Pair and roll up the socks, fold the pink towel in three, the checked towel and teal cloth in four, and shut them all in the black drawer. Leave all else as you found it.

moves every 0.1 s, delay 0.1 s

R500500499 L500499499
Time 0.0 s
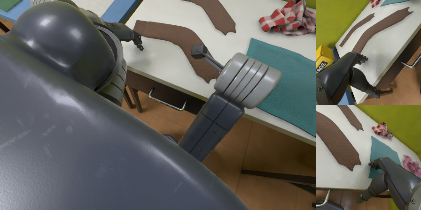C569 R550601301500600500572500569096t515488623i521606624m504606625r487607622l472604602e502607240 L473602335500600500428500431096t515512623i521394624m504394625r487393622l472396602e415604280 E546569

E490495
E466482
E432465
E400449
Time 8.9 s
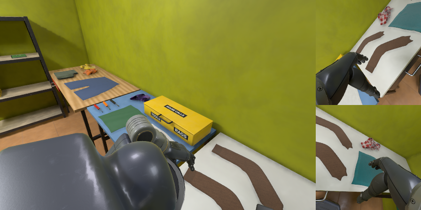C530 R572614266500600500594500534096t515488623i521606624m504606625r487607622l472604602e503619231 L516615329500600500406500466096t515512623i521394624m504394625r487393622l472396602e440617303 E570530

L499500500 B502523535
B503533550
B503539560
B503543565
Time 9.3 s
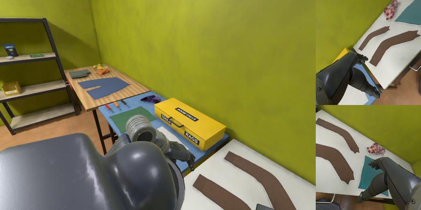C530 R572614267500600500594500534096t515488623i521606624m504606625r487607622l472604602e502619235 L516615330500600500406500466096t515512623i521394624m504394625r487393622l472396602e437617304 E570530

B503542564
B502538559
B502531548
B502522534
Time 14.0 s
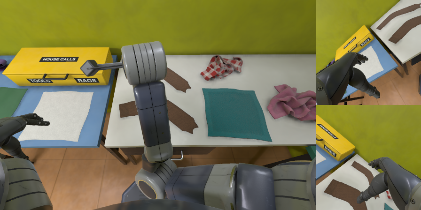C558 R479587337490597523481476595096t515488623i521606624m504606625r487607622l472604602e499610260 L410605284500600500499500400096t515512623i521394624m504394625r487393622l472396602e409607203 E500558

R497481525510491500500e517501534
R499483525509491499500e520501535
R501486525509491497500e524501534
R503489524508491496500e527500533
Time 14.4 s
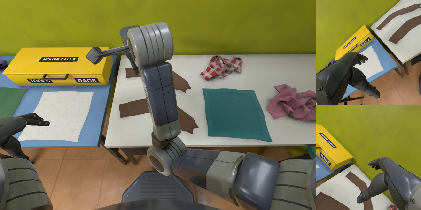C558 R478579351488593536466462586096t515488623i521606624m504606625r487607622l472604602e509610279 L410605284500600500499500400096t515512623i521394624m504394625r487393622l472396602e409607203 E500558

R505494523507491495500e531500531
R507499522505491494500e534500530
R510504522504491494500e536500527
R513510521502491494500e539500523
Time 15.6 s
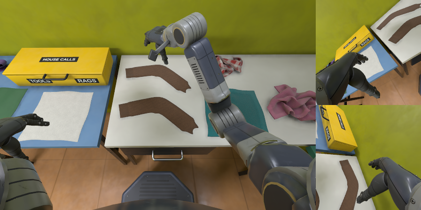C558 R502601374501596529433479571096t515488623i521606624m504606625r487607622l472604602e560608300 L410605283500600500499500400096t515512623i521394624m504394625r487393622l472396602e409607202 E500558

R535531502491499498500e536498494
R534530499491500499500e533497493
R532528498491501500500e530498491
R530526497492501501500e526498490
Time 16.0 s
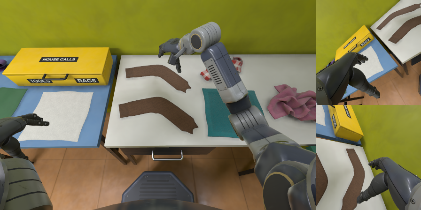C558 R515613374503598518432489572096t515488623i521606624m504606625r487607622l472604602e572607298 L410605283500600500499500400096t515512623i521394624m504394625r487393622l472396602e409607202 E500558

R528524495492501501500e523498490
R526521494493502501500e520498491
R523518494494502501500e517498492
R519514495495502501500e514498493
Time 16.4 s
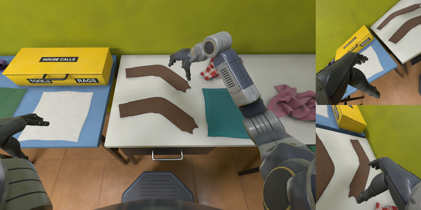C558 R527624371501600505434497575096t515488623i521606624m504606625r487607622l472604602e584607292 L410605283500600500499500400096t515512623i521394624m504394625r487393622l472396602e409607202 E500558

R515511495496501501500e511498494
R511508496497501501500e508498495
R507505497498501501500
R504502498
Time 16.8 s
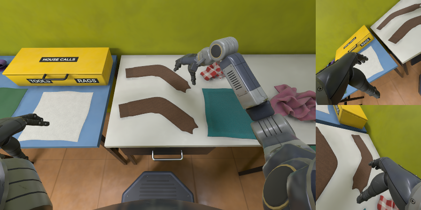C558 R532629370500600501435499576096t515488623i521606624m504606625r487607622l472604602e588606290 L410605283500600500499500400096t515512623i521394624m504394625r487393622l472396602e409607202 E500558

hold
hold
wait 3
R500499498
hold
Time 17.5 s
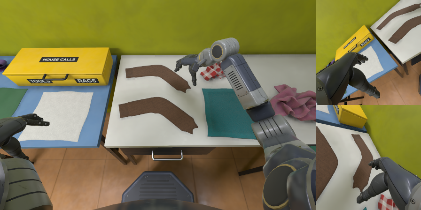C558 R533629370500600500435499576096t515488623i521606624m504606625r487607622l472604602e588607289 L410605283500600500499500400096t515512623i521394624m504394625r487393622l472396602e409607202 E500558

hold
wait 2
L501501499500500499500
L501503499500499498500
L501505499500498497500
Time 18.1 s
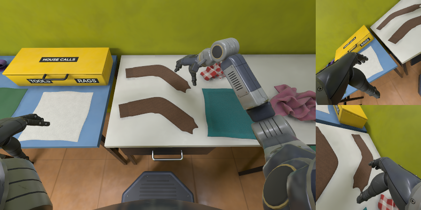C558 R533629370500600500435499576096t515488623i521606624m504606625r487607622l472604602e588607289 L410606283502600500500500400096t515512623i521394624m504394625r487393622l472396602e410608203 E500558

L502506499499498496500
L503509500499497494500
L504511500499496492500e509505499
L505513501498496491500e509506498
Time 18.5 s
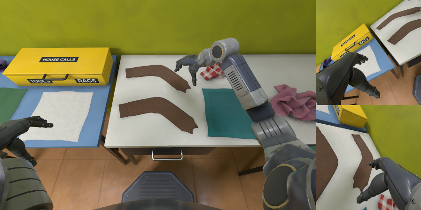C558 R533629370500600500435499576096t515488623i521606624m504606625r487607622l472604602e588607289 L411609284509600499504498400096t515512623i521394624m504394625r487393622l472396602e412610203 E500558

L507515501498496491500e512508500
L509517502498495490500e516510502
L510518503498495488500e517511503
L512519505498495487500e518512504
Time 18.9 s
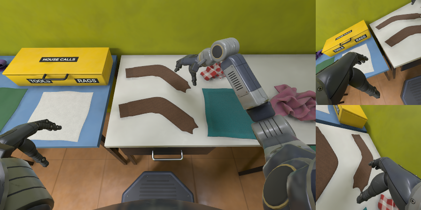C558 R533629370500600500435499576096t515488623i521606624m504606625r487607622l472604602e588607289 L415616285524597496510494401096t515512623i521394624m504394625r487393622l472396602e418613203 E500558

L515520507498495487500
L517521508498496487500
L520521510498496487500
L523520512498496486500e522514512
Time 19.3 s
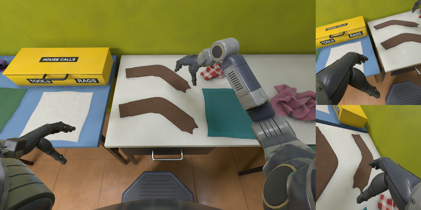C558 R533629370500600500435499576096t515488623i521606624m504606625r487607622l472604602e588607289 L422625288544590496515488402096t515512623i521394624m504394625r487393622l472396602e426619205 E500558

L525518515499497486500e522515515
L527517518499498487500e521513517
L530515521498499488500e520512519
L531512523499500488500e519512522
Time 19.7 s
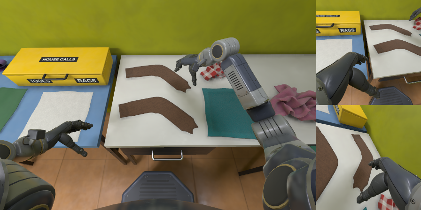C558 R533629370500600500435499576096t515488623i521606624m504606625r487607622l472604602e588607289 L437634297563577495515481403096t515512623i521394624m504394625r487393622l472396602e438626213 E500558

L532509526500500489500e518512524
L533506528500501491500e517511526
L533502530500502493500e514509528
L532499531501503494500e511508529
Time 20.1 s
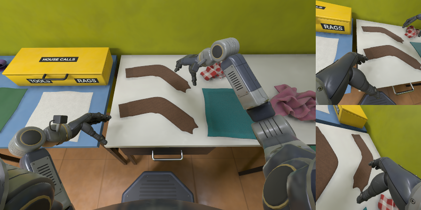C558 R533629369500600500435499576096t515488623i521606624m504606625r487607622l472604602e588607289 L451636309574567493510478403096t515512623i521394624m504394625r487393622l472396602e445631224 E500558

L531497531502503496500e509507530
L529494532502504498500e506506532
L527492532502504500500e503504534
R500499499 L525491531503504502500
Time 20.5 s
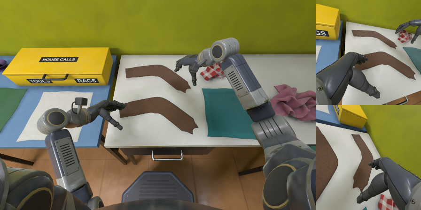C558 R533629369500600500435499576096t515488623i521606624m504606625r487607622l472604602e588607289 L463635322576564490504480402096t515512623i521394624m504394625r487393622l472396602e448633234 E500558

L521490530503504504500
L519489529503504506500e494500533
L515490528504504508500e489498531
L510492526504503510500e487497530
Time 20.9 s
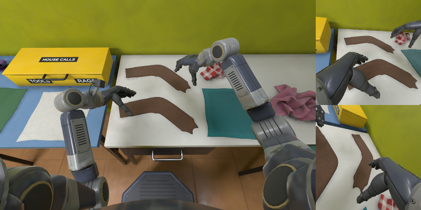C558 R533629369500600500435499576096t515488623i521606624m504606625r487607622l472604602e588607289 L472630337569571488499485401096t515512623i521394624m504394625r487393622l472396602e446633252 E500558

L509492524503502511500e487496529
L505494523503502512500e485494528
L501495521504501513500e483492525
L497497519504501514500e482492523
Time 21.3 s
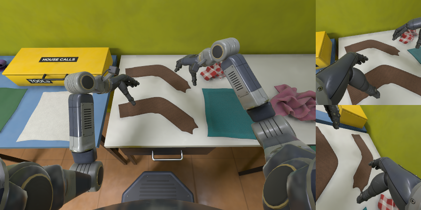C558 R533629369500600500435499576096t515488623i521606624m504606625r487607622l472604602e588607289 L474628348554583490498489401096t515512623i521394624m504394625r487393622l472396602e439630264 E500558

L494499518503500514500e481491521
L492500517503500514500e481490519
L489501515503499514500e481489517
L487502513503499514500e481490515
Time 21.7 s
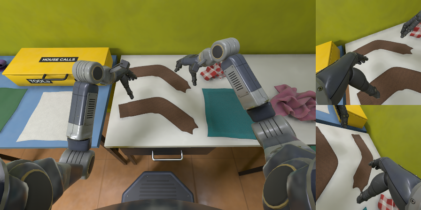C558 R533629369500600500435499576096t515488623i521606624m504606625r487607622l472604602e588607289 L470629356535593494500493400096t515512623i521394624m504394625r487393622l472396602e431626273 E500558

L486502512503499513500e482490513
L485502511502499512500e483489511
L485502509502499512500e484489510
L485503507501498511500e486491508
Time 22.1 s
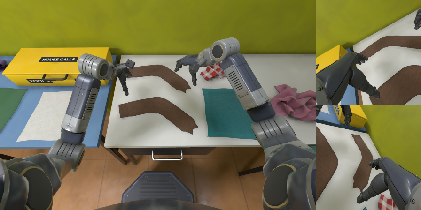C558 R533629369500600500435499576096t515488623i521606624m504606625r487607622l472604602e588607289 L463631361517599498503497400096t515512623i521394624m504394625r487393622l472396602e423622278 E500558

L486503506501498509500e488492507
L487502505501499508500e489492505
L489502504501499507500e491493504
L492501502501499505500e493495503
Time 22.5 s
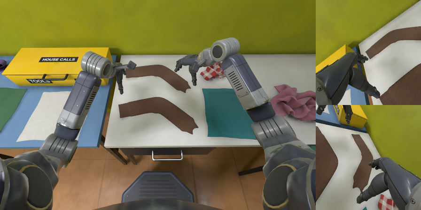C558 R533629369500600500435499576096t515488623i521606624m504606625r487607622l472604602e588607289 L457632364505600499505499400096t515512623i521394624m504394625r487393622l472396602e419619280 E500558

L493500501501500504500e495497502
L496500501e497498502
L499500500500500501500
hold
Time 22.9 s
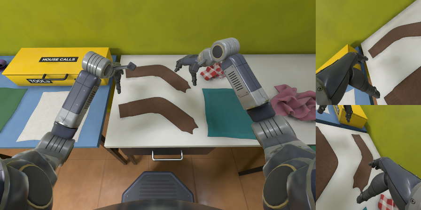C558 R533628369500600500435499576096t515488623i521606624m504606625r487607622l472604602e588607289 L455632365500600500506500400096t515512623i521394624m504394625r487393622l472396602e417617280 E500558

hold
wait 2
L500499498
hold
L500499498
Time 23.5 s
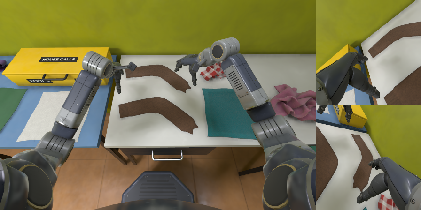C558 R533628369500600500435499576096t515488623i521606624m504606625r487607622l472604602e588607289 L455632364500600500506500400096t515512623i521394624m504394625r487393622l472396602e417618280 E500558

hold
hold
R500500500t500502501i500498501m500498500r500498500l500498501 L502499505t500498501i500502501m500502500r500503500l500502501
R500501502t500510501i500490501m500489500r500489500l500492504 L503499513t500490501i500510501m500511500r500511500l500508504
R500503504t500511501i500489501m500488500r500488500l500492504 L504500522t500489501i500511501m500512500r500512500l500508504
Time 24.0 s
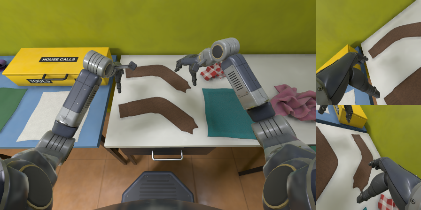C558 R533629370500600500436500576095t515492624i521601625m504602625r488603622l472601604e588606289 L455632367500600500505500400095t515508624i521399625m504398625r488398622l472399604e417616283 E500558

R499505505t500513500i500488500m500488500r500489500 L506502527t500487500i500512500m500512500r500512500
R499507504t500512500i500489500m500488500r500488500l501494503 L506503529t500488500i500511500m500512500r500512500l501506503
R500508504t500513500i500489500m500488500r500488500l501487503 L505503527t500487500i500511500m500512500r500512500l501513503
R500509504t500512500i500489500m500488500r500488500l500489502 L505504525t500488500i500511500m500512500r500512500l500511502
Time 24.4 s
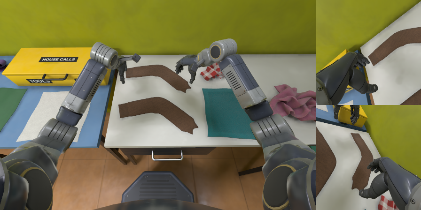C558 R532632372500600500435500576063t515508624i521585626m504586625r488586622l473590609e587607290 L458634379500600499505499400062t515492624i521414626m504414625r488414622l473410609e420611291 E500558

R500510504t500505500i500496500m500495500r500495500l500493501 L504506524t500495500i500504500m500505500r500505500l500507501
R499511503t500503500i500495500m500495500r500495500l500495500 L503507523t500497500i500505500m500505500r500504500l500505500e506488515
R499512503i500498500m500499500 L503507522i500502500m500501500e506488514
R500512503t501513498i500492499m500496499r500498500 L502508520t501487498i500508499m500504499e507489512
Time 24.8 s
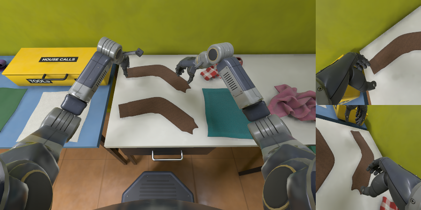C558 R532637374500600500435500576049t515514624i521578626m504578625r488578622l473580609e585608289 L460637390500600499505499400049t515486624i521422626m504422625r488421622l473420609e423606298 E500558

R500513503t500503500i500498500m500499500 L501509519t500497500i500502500m500501500
R500514502t500512498i500493499m500496499 L500511517t500488498i500507499m500504499
R500516502t499495501i500503500m500501500 L500514516t499505501i500497501m500499501
R500515502m500501500 L500517513i500497500m500499500
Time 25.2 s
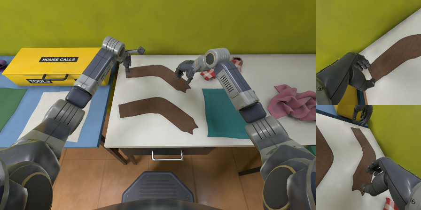C558 R532644376500600500435500576036t515524623i521573625m504576625r488578622l473580609e584609289 L460642398500600499505499400036t515476623i521427625m504424625r488422622l473420609e427602302 E500558

R500514501 L500517510
R499511500 L500513506
R499507500 L499508503
L499504501
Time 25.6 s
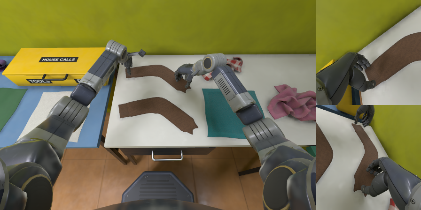C558 R532649376500600500435499576045t515517625i521577625m504577625r488578622l473580609e582611288 L460649402500600499506499400045t515483625i521423625m504423625r488422622l473420609e429602303 E500558

R500500499
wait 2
R501500499 L500500499
R500501499 L500502499
R500503499 L500503499
